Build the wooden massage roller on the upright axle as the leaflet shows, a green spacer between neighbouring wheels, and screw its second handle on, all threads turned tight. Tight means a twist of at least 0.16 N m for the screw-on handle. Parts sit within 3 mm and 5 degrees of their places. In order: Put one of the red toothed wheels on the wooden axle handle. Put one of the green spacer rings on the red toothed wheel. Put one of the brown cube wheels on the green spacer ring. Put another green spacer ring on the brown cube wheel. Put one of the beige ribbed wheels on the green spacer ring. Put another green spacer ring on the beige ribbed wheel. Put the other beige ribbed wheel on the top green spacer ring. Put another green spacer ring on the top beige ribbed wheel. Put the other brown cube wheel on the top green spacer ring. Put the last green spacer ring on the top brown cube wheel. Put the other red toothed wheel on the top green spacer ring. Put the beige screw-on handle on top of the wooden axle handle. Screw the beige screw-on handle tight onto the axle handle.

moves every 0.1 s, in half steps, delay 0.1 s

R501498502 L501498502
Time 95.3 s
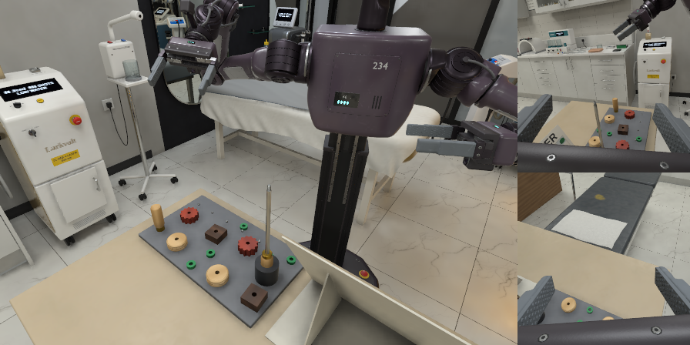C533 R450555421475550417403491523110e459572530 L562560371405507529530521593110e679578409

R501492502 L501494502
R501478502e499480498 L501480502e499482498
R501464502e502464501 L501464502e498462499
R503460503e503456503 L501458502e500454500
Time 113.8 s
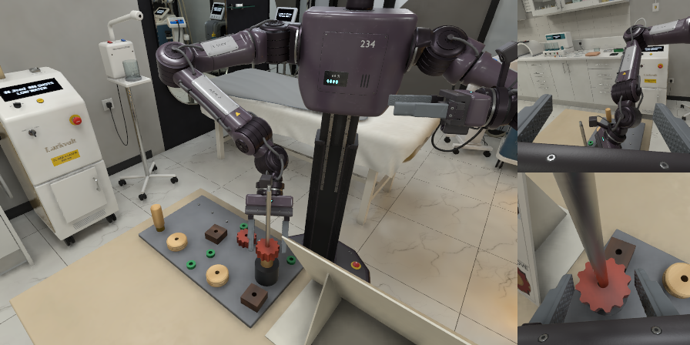C533 R502638378495574433400500507066e443551459 L556550385405507530530521593110e673567423

R501498548500500500472
R490516566
R476534578500502500500
R467536588e474516576
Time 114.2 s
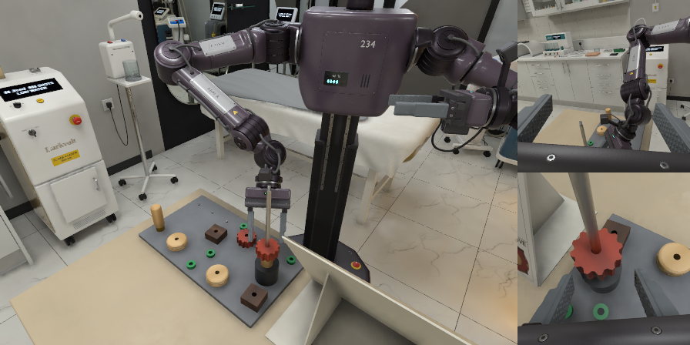C533 R501641389495574433400500507063e440551465 L556550385405507530530521593110e673567423

R461530593498502499500e474524601
R459524594498502499500e479520610
R457520594e488510609
R463518581e496504588
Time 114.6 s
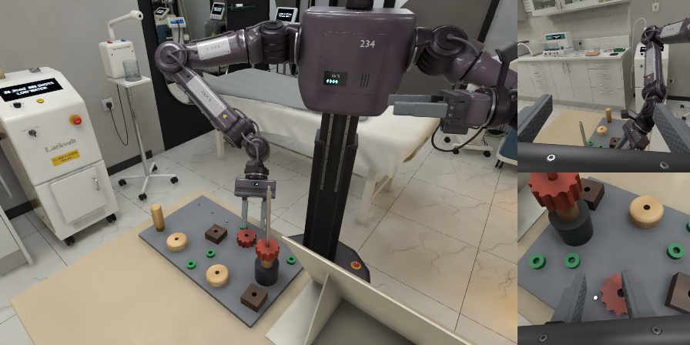C533 R492647409494574433400500509038e435555486 L556550385405507530530521593110e673567423

R469518564499502502500e500500560
R480522540
R490522520
R495514509
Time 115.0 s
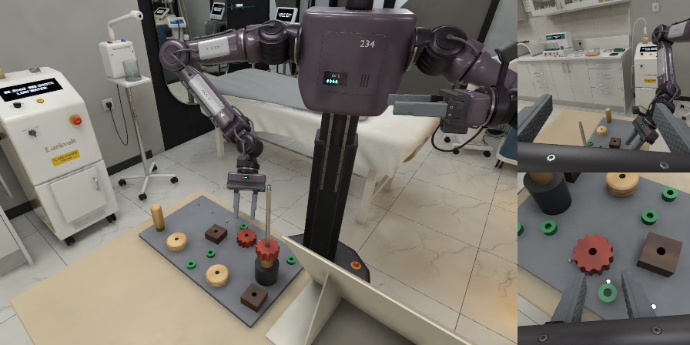C533 R486652421493574433400499510038e434556500 L556550385405507530530521593110e673567422

hold
hold
hold
hold
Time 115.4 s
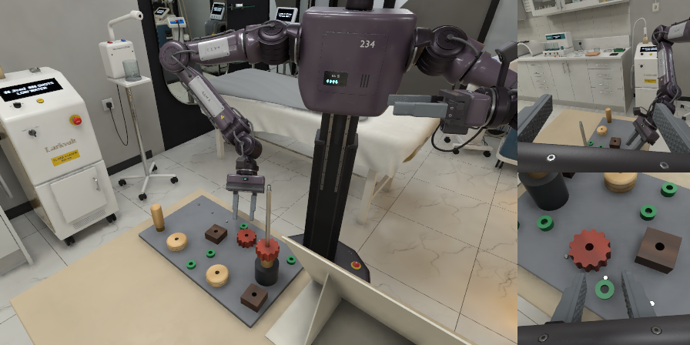C533 R486653422493574433400499510038e434556500 L556550385405507530530521593110e673567422

hold
R502498499
hold
hold
hold
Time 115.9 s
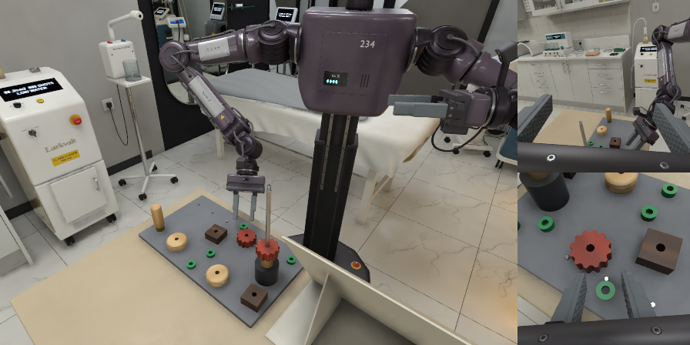C533 R486653421493574433400499510038e434556500 L556550385405507530530521593110e673567422

R501512502
R501524502
R501528502
R501524502498500499462
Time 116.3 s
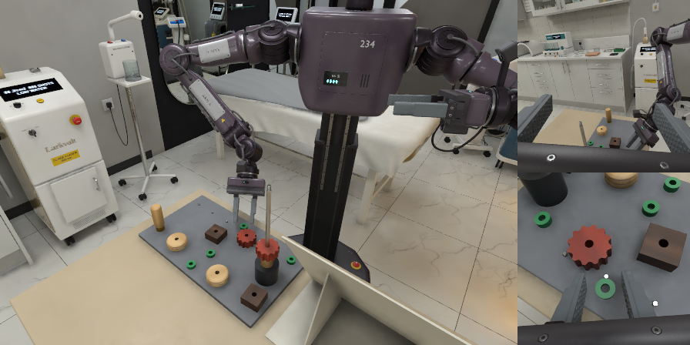C533 R486657422493574433400500510038e435558498 L556550385405507530530521593110e673567422

R499516502
R499506502500500500500
hold
hold
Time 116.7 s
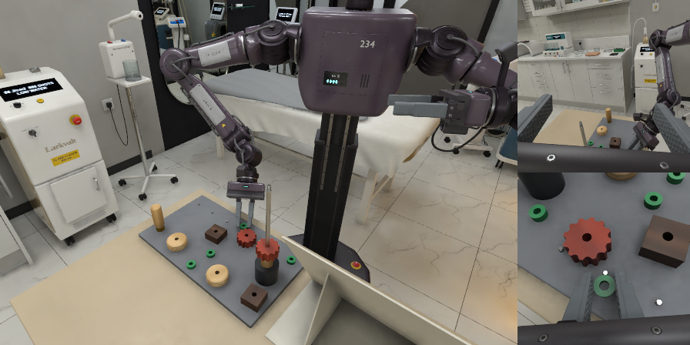C533 R486660422493574433400500510022e435560496 L556550385405507530530521593110e673567422

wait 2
Re500502506
Re502508515
Re503510519
Re504510522
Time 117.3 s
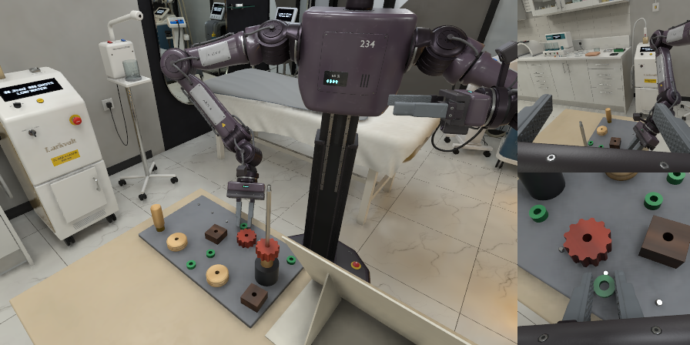C533 R486660421493574433400500510022e435561497 L556551385405507530530521593110e673567422

Re505510520
Re505512518
hold
Re504508516
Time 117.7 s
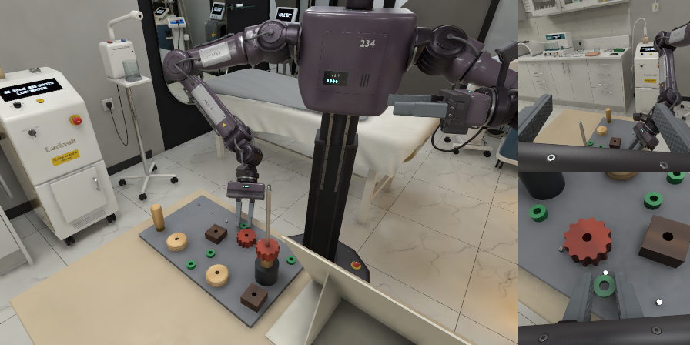C533 R486660422493574433400500510022e436563502 L556551385405507530530521593110e673567423

Re505510518
Re505510520
Re507512519
Re508512517
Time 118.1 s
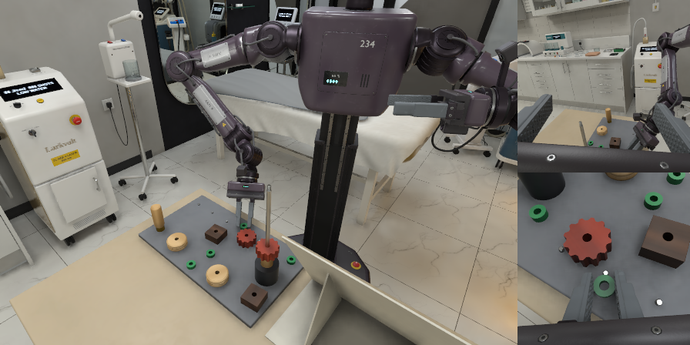C533 R486660421493574433400500510022e437565506 L556550385405507530530521593110e673567422

Re506510516
Re507512519
Re509512519
Re509512519
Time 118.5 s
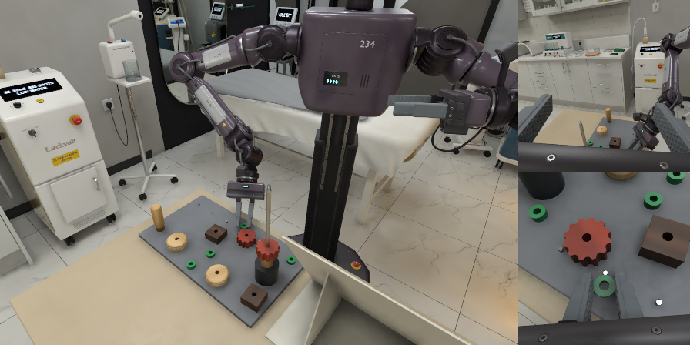C533 R486660422493574433400500510022e439567510 L556551385405507530530521593110e673567422

Re510514522
Re512516522
R501494502e509510519
R500476500e499490510
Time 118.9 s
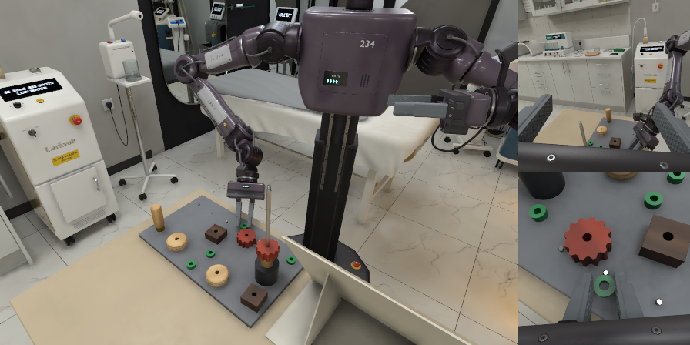C533 R486660422494574433400500510022e441570515 L556550385405507530530521593110e673567422

R499452498
R498430491
R498416485
R500406479500498500500
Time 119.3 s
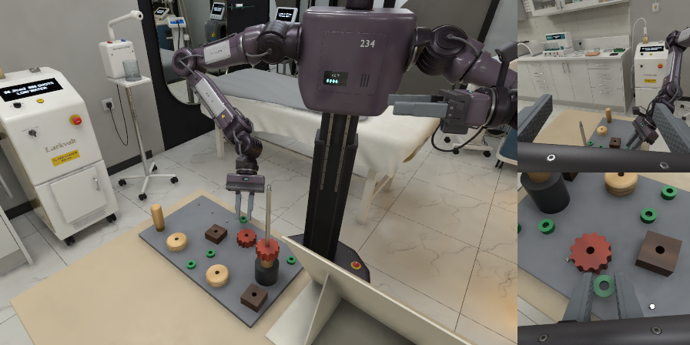C533 R486650420493574433400500510022e438563515 L556550385405507530530521593110e673567422

R501402475
R502404471500498500500
R505410468
R504426472
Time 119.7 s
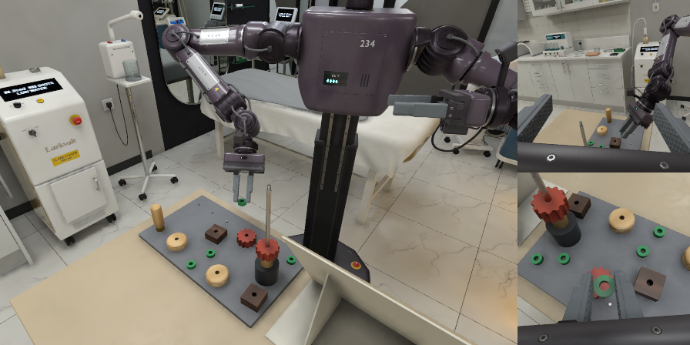C533 R486629414494573432400500508022e435546511 L556550385405507530530521593110e673567422

R505442476502498501500
R506448479e507584490
R506448479
R507448475
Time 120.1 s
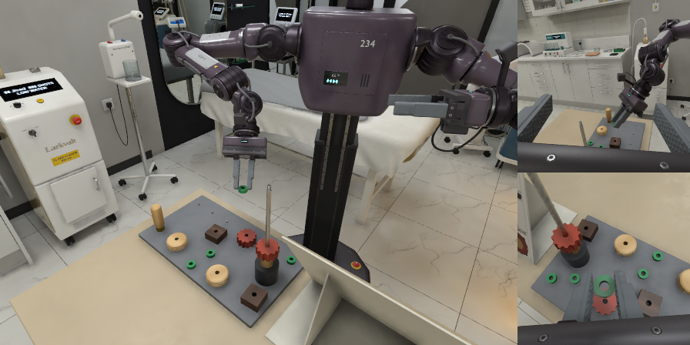C533 R487614408495573432400500507022e435554509 L556550385405507530530521593110e673567423

R513444470
R516450471e515556404
R516460471e501508415
R518464474500498500500e492464431
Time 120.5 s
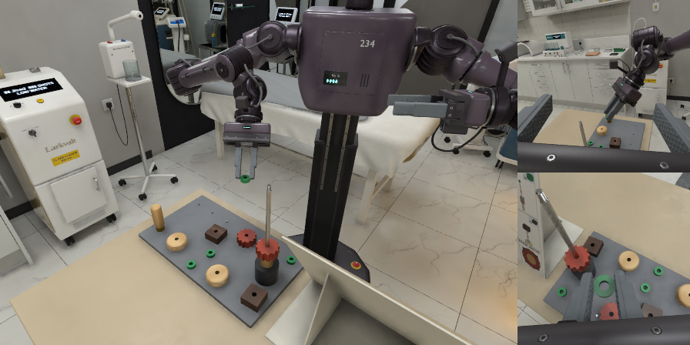C533 R489602401495573432400500507022e439571494 L556551385405507530530521593110e673567423

R517464476e489440443
R518462474e491434445
R522462467e498436441
R525464461e508442436
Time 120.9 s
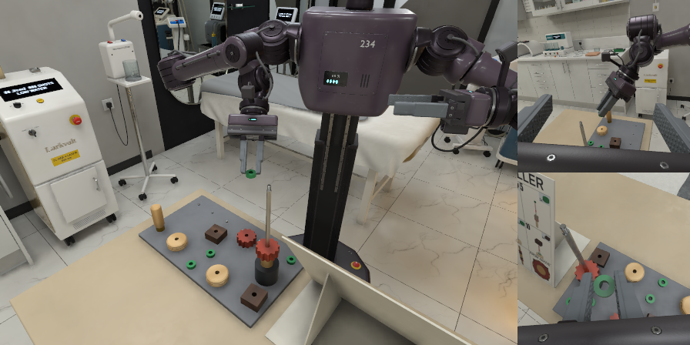C533 R493594395496574432400500506022e437560480 L556550385405507530530521593110e673567423

R528464458500498500500e514448437
R530472452e519454441
R531480449e523462442
R522492458e518472459
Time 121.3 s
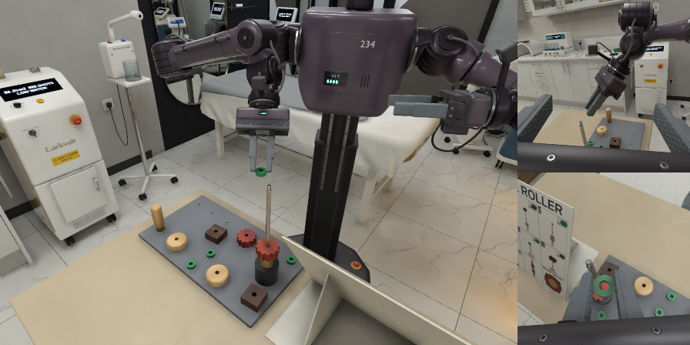C533 R499588385496574433400500506022e439548467 L556550385405507530530521593110e673567423

R514500471e513478477
R506500487
hold
hold
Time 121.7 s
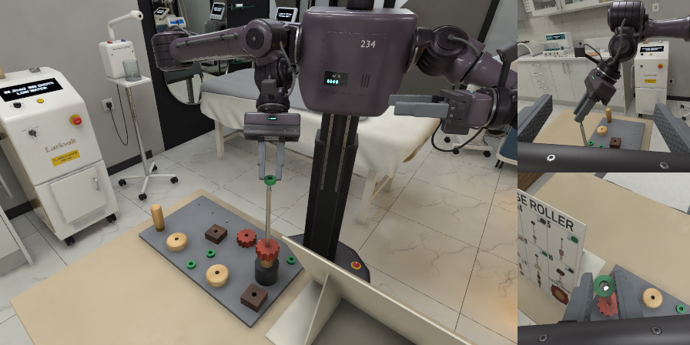C533 R503587377496574433400500506022e442543460 L556550385405507530530521593110e673567423

hold
hold
hold
R499504502
R499510502e499496502
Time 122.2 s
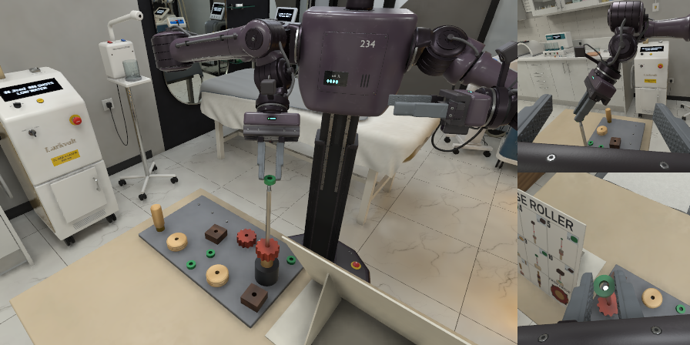C533 R502587378496574432400500506022e442543460 L556550385405507530530521593110e673567423

R499516502e499492504
R499522504e498500506
R499530504e498508506
R501538502
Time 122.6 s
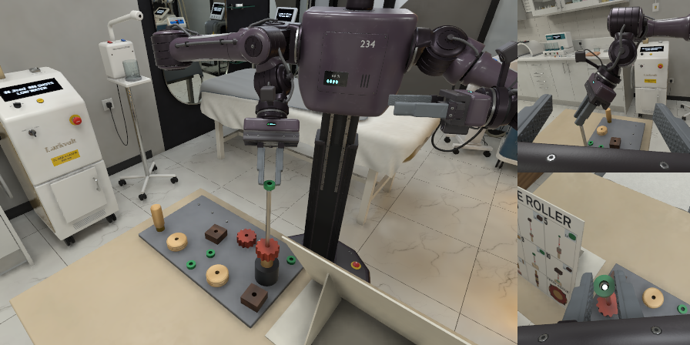C533 R502591377496574432400500506022e441543461 L556550385405507530530521593110e673567423

R501552502
R499566502
R499578502
R499584504
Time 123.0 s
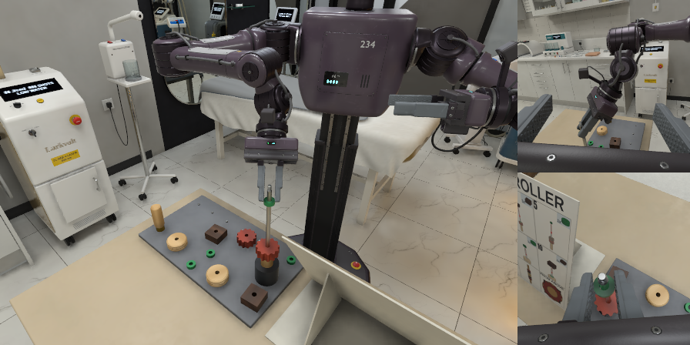C533 R502603377496574433400500506022e441548463 L556550385405507530530521593110e673567423

R499586504
R499584502
R501572502
R501556504
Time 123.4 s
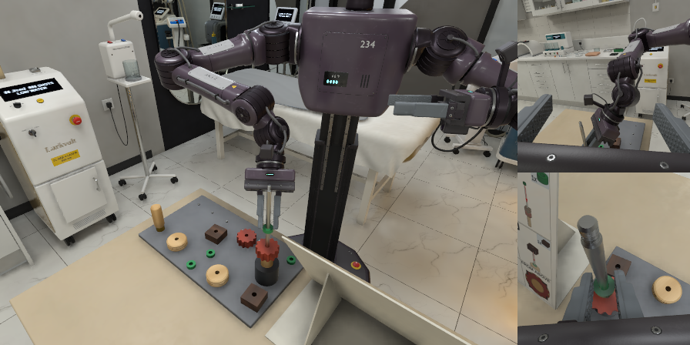C533 R502622377496574433400500506022e441556465 L556550385405507530530521593110e673567423

R501538504
R499526502500500500513
R499512502
R501504502
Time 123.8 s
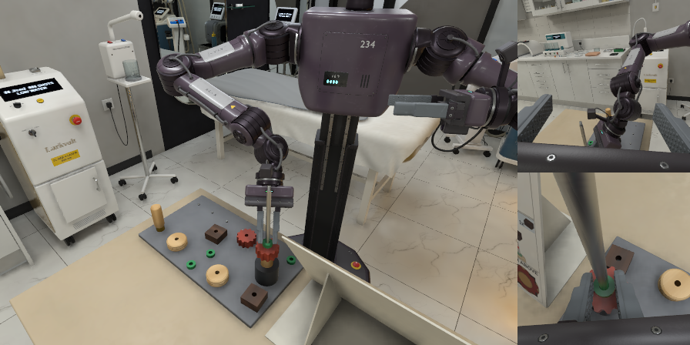C533 R502632378496574433400500506022e441560466 L556550385405507530530521593110e673567423

hold
hold
hold
hold
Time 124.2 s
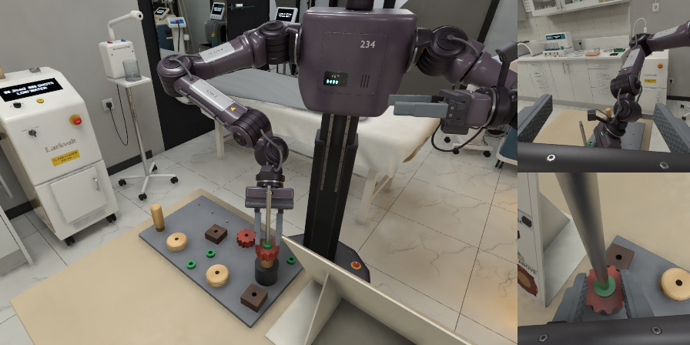C533 R502633378496574433400500506035e441560466 L556550385405507530530521593110e673567423

hold
R500490523498496499518
R498484543498492499500
R488480551498482499500
R477478545499474498500
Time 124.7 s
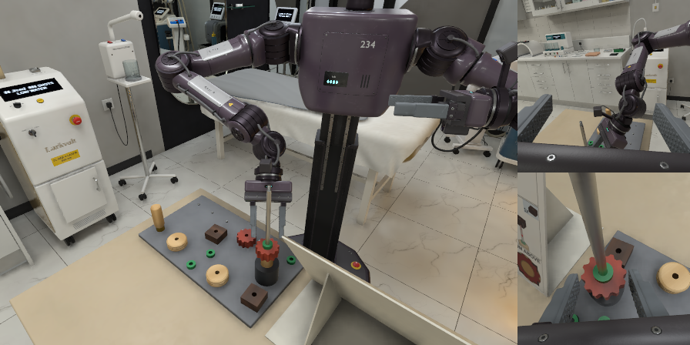C533 R502631383499573432400500501053e439559471 L556550385405507530530521593110e673567423

R462484525499468498500
R451492498496466499500
R448502477496466499500
R454510464497466497500
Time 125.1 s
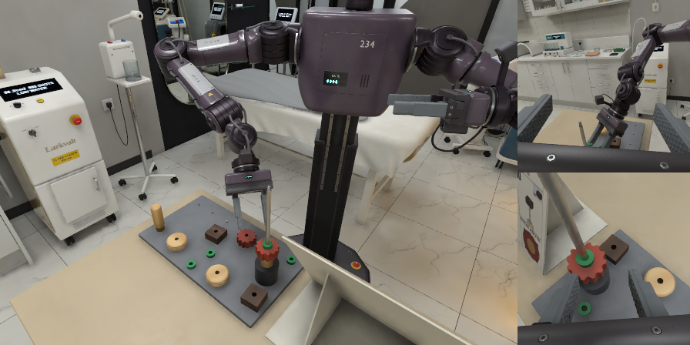C533 R493628387517572433403501477053e434553487 L556550385405507530530521593110e673567423

R463516456497466497500
R469522454496466499500
R478528452496466499500
R488534453497466497500
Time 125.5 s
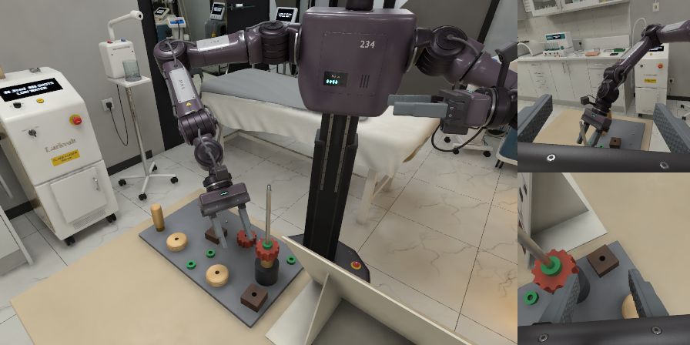C533 R485633376535570438412501452053e434553486 L556550385405507530530521593110e673567422

R500540456498466499500
R510544459498466499500
R522546465496466499500
R532546474496466499500
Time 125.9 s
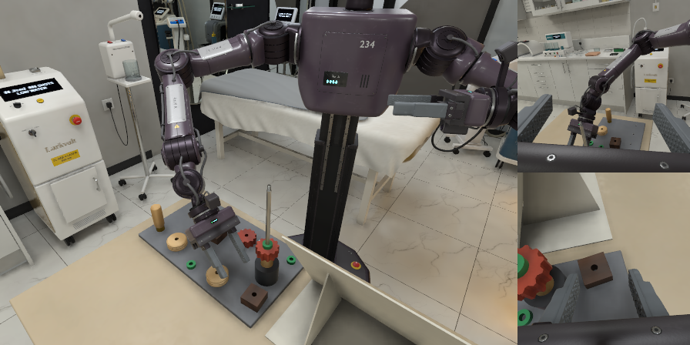C533 R485642366551568448428501430053e438558472 L556550385405507530530521593110e673567423

R534540483496472499500
R533532493498478499500
R530524498498486499500
R521516500500492500500
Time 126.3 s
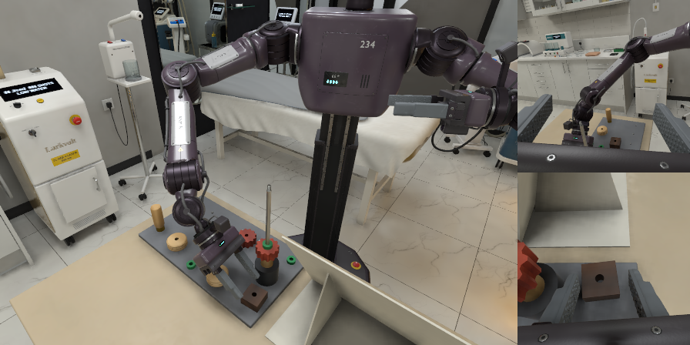C533 R493651362562567459444500417053e445563459 L556550385405507530530521593110e673567423

R512508501
hold
R499500502
hold
R499500502
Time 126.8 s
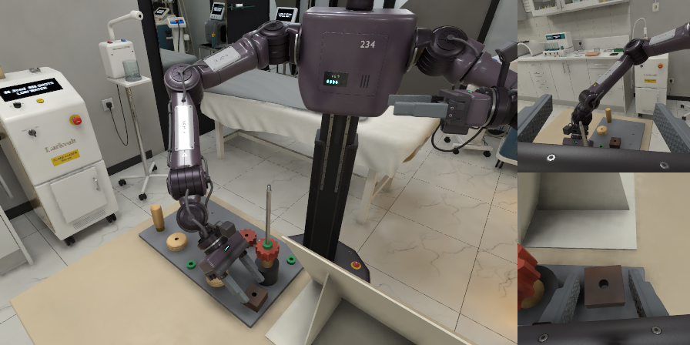C533 R495653362563567460446500416053e447564456 L556550385405507530530521593110e673567423

R501510504
R501522504
R499524504
R501520502498500499460
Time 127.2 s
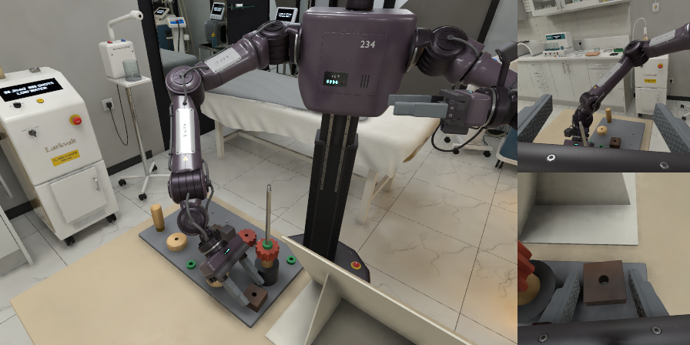C533 R495656362563567460446500416053e448566456 L556550385405507530530521593110e673567423

R501514502498500499460
R501506502500500500460
hold
R499498502500502500460
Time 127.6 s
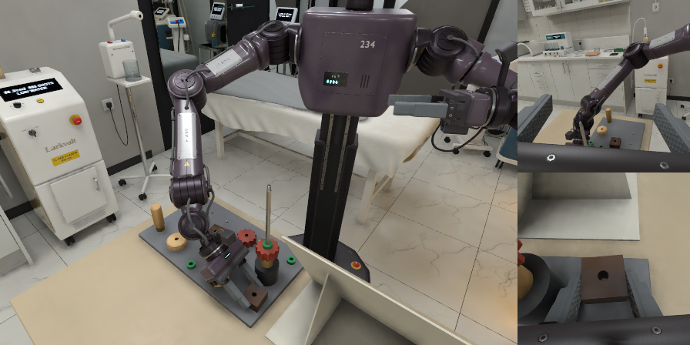C533 R495659362563567460446500416045e449568455 L556550385405507530530521593110e673567423

R499498502500502500490
R499498502500500500490
R499498502500500500490
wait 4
R499476504
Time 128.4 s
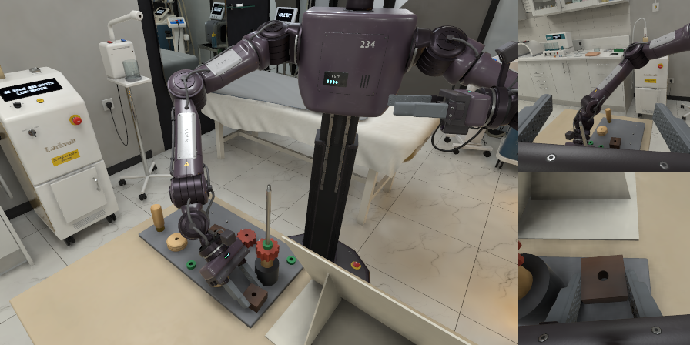C533 R495659362563567460446500416045e449568455 L556550385405507530530521593110e673567423

R498452501
R496428499
R492414500500502500500
R488404497e480450511
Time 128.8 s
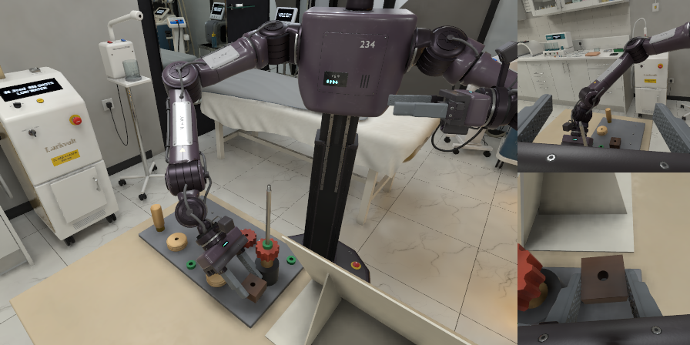C533 R494647362562567459445500416045e446563458 L556550385405507530530521593110e673567423

R487400496500504500500
R485400496500504500500
R484398498500504500500
R484398499
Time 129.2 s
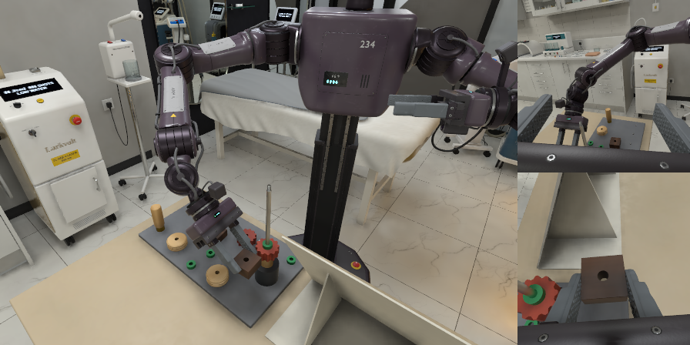C533 R490626361561567457442500418045e441552463 L556550385405507530530521593110e673567423

R483398501500504500500
R485400508
R488400513500504500500
R497402524500504500500
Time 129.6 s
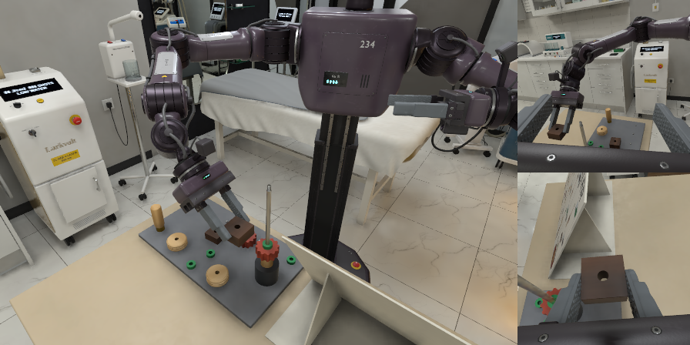C533 R487603361559567455440500420045e438544468 L556550385405507530530521593110e673567423

R509408536500504500500
R531430550500504500500
R551456562500504500500
R556484558
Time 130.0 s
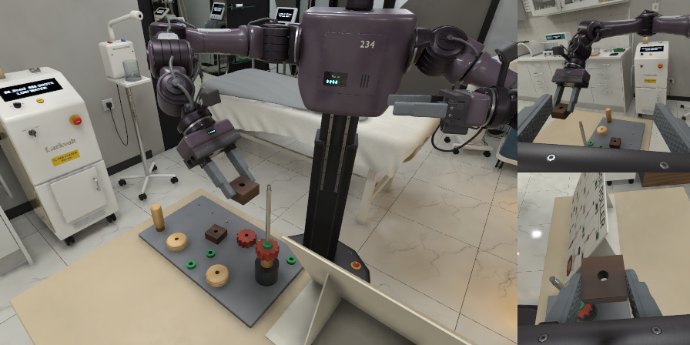C533 R491586370557567453437499423045e436539477 L556550385405507530530521593110e673567423

R554502544501502498500
R544510529
R530510519
R514504510
